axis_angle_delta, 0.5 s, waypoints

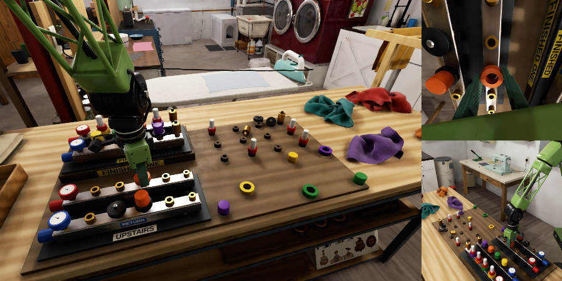R 605 176 938, -1 0 -100, 65 76 0, 40. Base. Camera 272 -137 1367, 76 27 -59, 33 -94 0

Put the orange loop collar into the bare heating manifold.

position: 0.0 0.0 -1.5; gripper: 5.1
base: 0.0 0.0 0.0
